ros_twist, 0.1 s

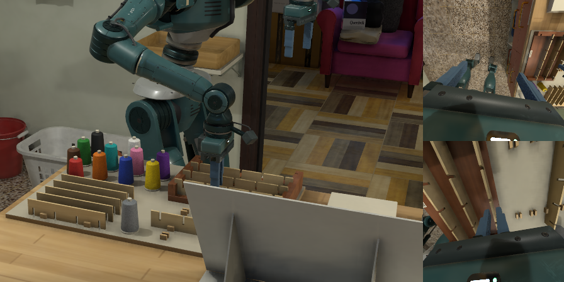R 404 -487 77, 0 0 -100, 21 -98 0, 13. L 410 -75 323, 0 0 -100, 0 -100 0, 110. Base. Camera 1154 -1819 772, -47 81 -36, 86 51 3

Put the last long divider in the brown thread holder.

right_twist: {linear: {x: 0.011, y: -0.080, z: 0.187}, angular: {x: 0.08, y: -0.25, z: -0.01}}
right_gripper: {position: 0.028}
left_twist: {linear: {x: 0.000, y: 0.000, z: 0.000}, angular: {x: 0.00, y: 0.00, z: 0.00}}
left_gripper: {position: 0.110}
cmd_vel: {linear: {x: 0.000, y: 0.000}, angular: {z: 0.00}}
